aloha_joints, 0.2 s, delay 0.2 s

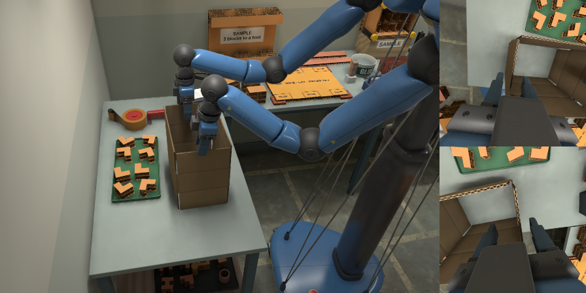R joints -3 39 69 0 -108 -6, 648 -185 258, 0 0 -100, 17 -99 0, 66. L joints -16 30 92 0 -112 24, 597 62 298, 16 -5 -98, 12 -99 7, 38. Torso joints 834. Base. Camera 611 912 1048, -6 -75 -66, -100 6 3
[-0.286, 0.519, 1.609, 0.006, -1.954, 0.414, 0.40, -0.054, 0.675, 1.210, -0.001, -1.887, -0.112, 0.70, 0.834, 0.000, 0.000, 0.000]

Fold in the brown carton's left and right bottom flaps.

[-0.226, 0.450, 1.745, 0.089, -1.889, 0.184, 0.27, -0.089, 0.750, 1.117, -0.001, -1.868, -0.093, 1.00, 0.834, 0.000, 0.000, 0.000]
